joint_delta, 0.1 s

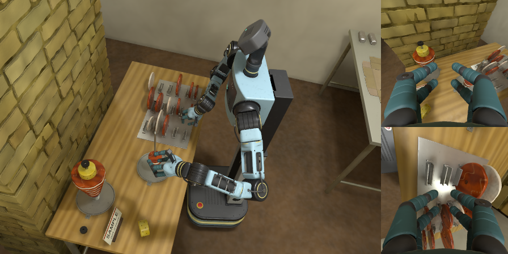R joints 8 26 -68 127 -10 -108 66, 296 -87 135, 40 -20 -89, 91 3 40, 21, tips 19 -19 131, 19 19 131, -19 18 131, -19 -18 131. L joints -19 51 48 120 97 -72 60, 451 387 441, 72 -49 -48, -57 -82 0, 26, tips 19 21 131, 19 -21 131, -19 -21 131, -19 21 131. Torso joints 851. Base. Camera 421 1056 1531, -8 -61 -78, -99 0 10

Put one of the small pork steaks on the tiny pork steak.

R480514566499566435489500i500500500m500500500r500500500 L500500500499500500500499t500500500i500500499m500500500r500500500 B500500500
